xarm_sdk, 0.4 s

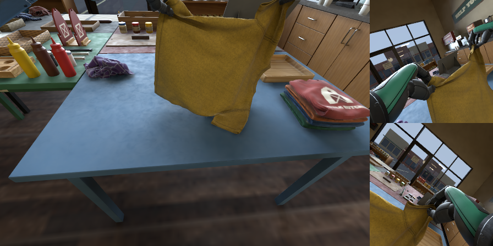R 695 -319 328, 66 6 -75, 75 8 66, 0, tips 15 43 122, 21 55 125, 4 54 124, -13 51 121, -28 52 109. L 645 -23 308, 45 -49 -74, -73 28 -63, 0, tips 14 -45 122, 22 -53 126, 4 -54 124, -13 -49 122, -27 -51 109. Base. Head -6 30. Camera 204 -10 379, 70 -9 -71, -10 -99 3
right.set_servo_cartesian([694.9, -319.2, 328.1, 138.6, 0.4, 96.1])
right.set_gripper_position(0)
right.move_thumb(14.6, 43.4, 122.3)
right.move_index(21.5, 55.5, 125.5)
right.move_middle(3.6, 54.3, 123.9)
right.move_ring(-12.7, 51.0, 121.5)
right.move_little(-27.9, 52.5, 109.3)
left.set_servo_cartesian([644.9, -22.6, 307.7, -139.8, -13.2, -122.1])
left.set_gripper_position(0)
left.move_thumb(14.5, -44.9, 121.8)
left.move_index(21.7, -53.2, 125.5)
left.move_middle(4.2, -54.4, 124.3)
left.move_ring(-12.5, -49.0, 121.9)
left.move_little(-27.1, -50.7, 109.1)
base.move(0.0, 0.0, 0.0)
head.move(-6.0, 29.9)

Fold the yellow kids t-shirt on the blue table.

right.set_servo_cartesian([734.8, -312.4, 286.9, 140.6, 0.5, 96.2])
right.move_thumb(17.4, 57.4, 116.3)
right.move_index(20.4, 45.7, 121.7)
right.move_middle(3.8, 52.2, 123.0)
left.set_servo_cartesian([683.9, -16.1, 265.5, -141.8, -13.6, -121.6])
left.move_thumb(17.3, -56.5, 116.7)
left.move_index(20.2, -41.2, 120.5)
left.move_middle(3.8, -51.1, 122.7)
left.move_little(-27.0, -50.7, 109.1)
base.move(0.0, 0.1, 0.0)
